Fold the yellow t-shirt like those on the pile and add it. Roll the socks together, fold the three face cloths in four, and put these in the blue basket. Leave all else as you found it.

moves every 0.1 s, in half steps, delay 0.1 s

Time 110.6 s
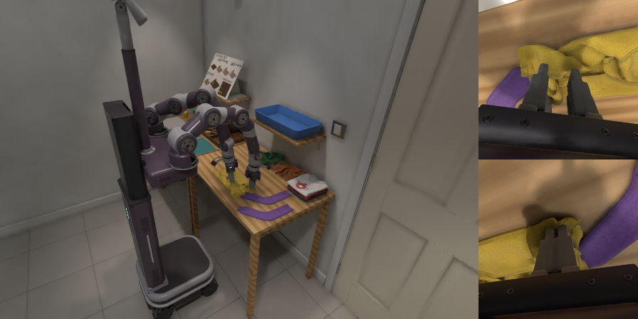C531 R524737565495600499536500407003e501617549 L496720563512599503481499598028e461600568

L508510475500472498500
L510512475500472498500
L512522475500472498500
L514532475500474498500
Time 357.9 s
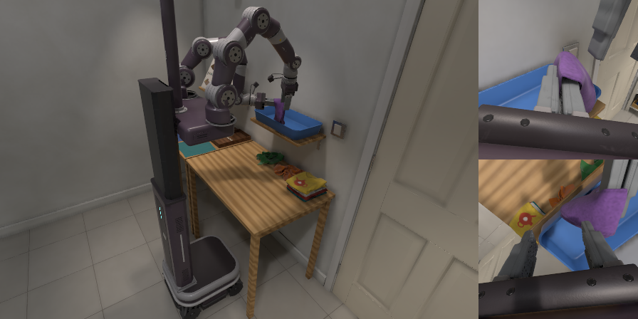C531 R561613573499597523493477597061e515514530 L560614596599505488487523404007e495543602

R481498450494502499505 L465452493502514500500
R483498455496500498500e491496489 L465448493502514500500e468450519
R486498457496500498500e480492482 L463444494504514498500
R485496455496502496500e478492482 L461442494504516498500
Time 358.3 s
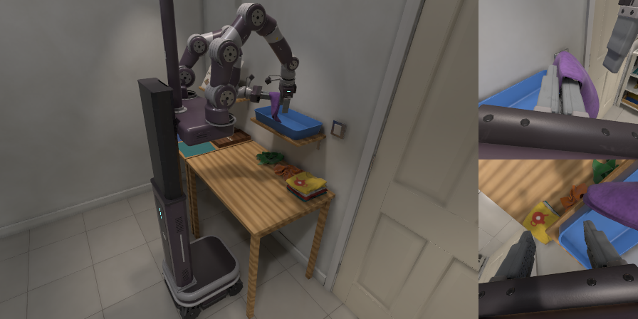C531 R557613562500598520493480598066e511511525 L553605595598506479478525406007e489534605

R483496455494502499505e480490482 L461442492502516498500
R481498454494502499500 L461444492502516498500
R483498451496502498503 L463448492504516498500
R483498447496502498500 L469454493502514498500
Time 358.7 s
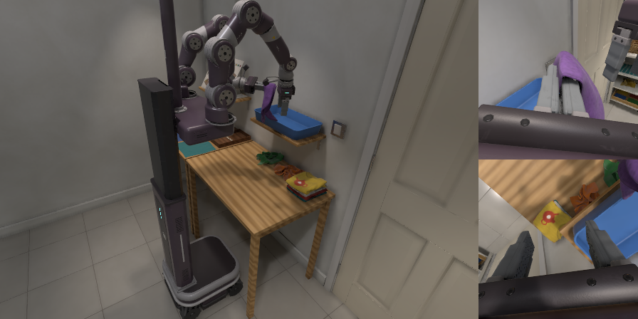C531 R554613553502599517494483598071e506509521 L544593593595505469468527409007e478523608

R481498446494502499500 L475462494502512500500
R483498453494502499500 L483472496502508500500
R489498467 L490484497
R494498484 L494492499500502498500
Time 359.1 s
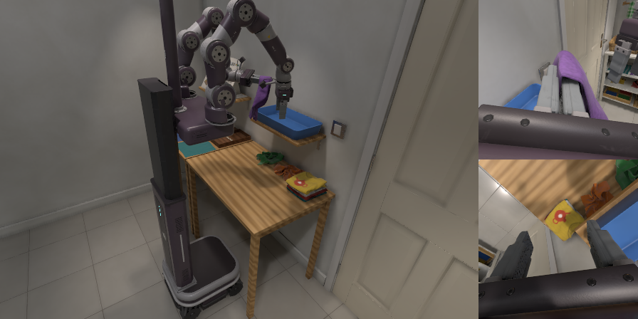C531 R551612542504599514496486599074e502507516 L539585592592506461461529413007e470516607

R498498496
L500498500500502500500
hold
hold
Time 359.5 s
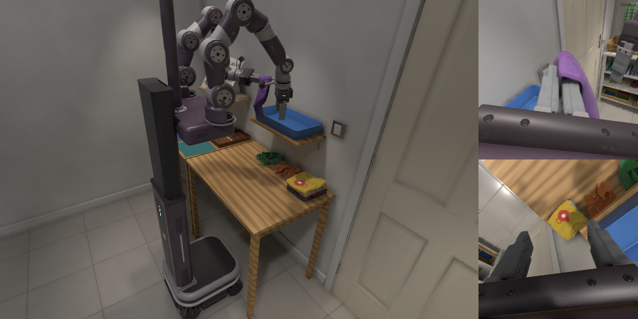C531 R550612540504599513496487599074e501507516 L539584592592506460460530413007e469515607

hold
hold
R500498498500500498500
R512500495497504494500
